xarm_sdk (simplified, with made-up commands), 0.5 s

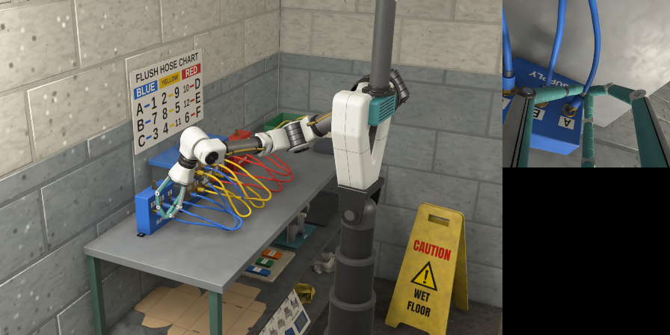R 641 121 83, 34 17 -93, -12 98 14, 3, tips 0 -12 198, 5 5 197, -2 5 196. Base. Camera -618 1538 1027, 50 -78 -38, -84 -55 1
arm.set_servo_cartesian([641.4, 120.6, 83.0, 171.6, 20.5, -176.2])
arm.set_gripper_position(15)
arm.move_thumb(0.0, -11.6, 197.9)
arm.move_index(4.7, 4.7, 197.0)
arm.move_middle(-1.7, 5.4, 195.6)
base.move(0.0, 0.0, 0.0)

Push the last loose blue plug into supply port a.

arm.set_servo_cartesian([651.9, 118.9, 88.9, 171.8, 17.5, -174.5])
arm.set_gripper_position(279)
arm.move_thumb(0.0, 25.4, 179.8)
arm.move_index(-35.3, -20.3, 170.1)
arm.move_middle(33.9, -19.7, 170.8)
base.move(0.0, -0.1, 0.0)
